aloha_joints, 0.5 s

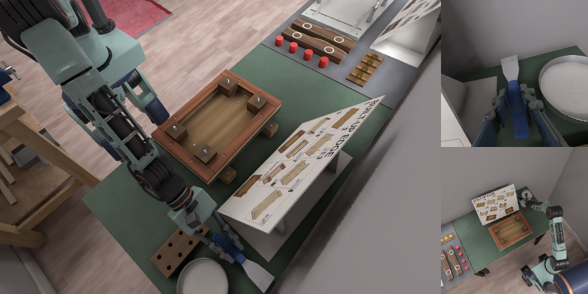R joints 22 55 9 91 -29 -16 11, 769 -143 44, 78 0 -62, 0 -100 0, 25. Torso joints 389. Base. Camera 821 -193 706, -35 34 -87, 76 65 -5
[0.384, 0.954, 0.163, 1.589, -0.510, -0.286, 0.200, 0.18, 0.389, 0.000, 0.000, 0.000]

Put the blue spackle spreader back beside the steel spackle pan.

[0.377, 0.975, 0.160, 1.570, -0.509, -0.266, 0.199, 0.00, 0.389, 0.000, 0.000, 0.000]
